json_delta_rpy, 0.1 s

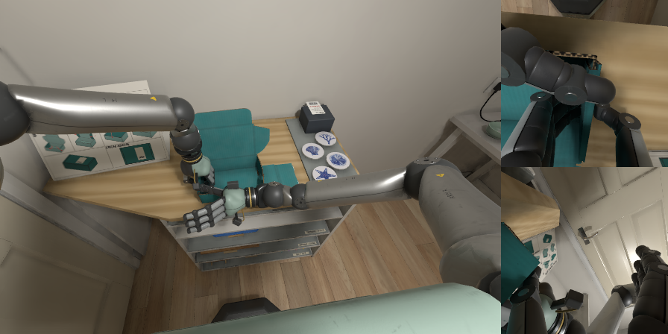R 438 107 103, 3 100 -1, -93 3 37, 126, tips 0 -78 143, 23 82 142, 0 82 142, -23 82 142. L 559 101 26, 4 -1 -100, 1 100 0, 4, tips 0 12 143, 23 -9 144, 0 -10 145, -23 -10 145. Base. Head -8 50. Camera 128 -12 609, 64 -9 -77, -14 -99 0

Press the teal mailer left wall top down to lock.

{"right": {"position": {"x": 0.0, "y": 0.0, "z": -0.6}, "thumb": {"thumb_x": 0.0, "thumb_y": -0.9, "thumb_z": -1.0}}, "left": {"position": {"x": 1.1, "y": 0.3, "z": 0.2}, "grip": 0.00, "thumb": {"thumb_x": 0.0, "thumb_y": 6.5, "thumb_z": 3.2}, "index": {"index_x": 0.0, "index_y": -4.5, "index_z": 2.1}, "middle": {"middle_x": 0.0, "middle_y": -3.5, "middle_z": 1.4}, "ring": {"ring_x": 0.0, "ring_y": -3.5, "ring_z": 1.6}}}
